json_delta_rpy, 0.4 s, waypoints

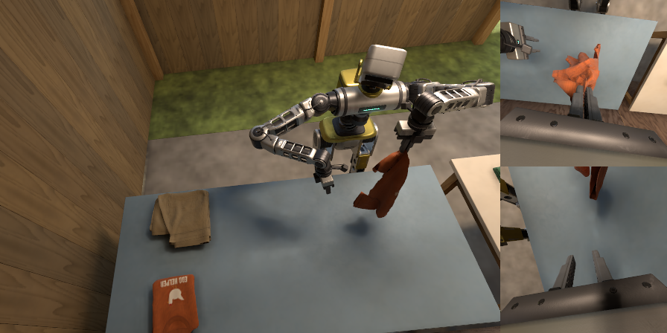R 360 -225 215, 17 21 -96, 98 4 18, 32. L 384 5 513, 12 -2 -99, 14 99 0, 5. Base. Camera 934 -557 1426, -52 0 -85, 11 99 -6

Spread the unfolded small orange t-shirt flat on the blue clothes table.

{"right": {"position": {"x": 0.0, "y": 0.1, "z": 0.1}}, "left": {"position": {"x": -0.6, "y": -0.6, "z": -1.2}, "rotation": {"roll": 0.1, "pitch": -1.1, "yaw": -3.3}, "grip": 0.00}}
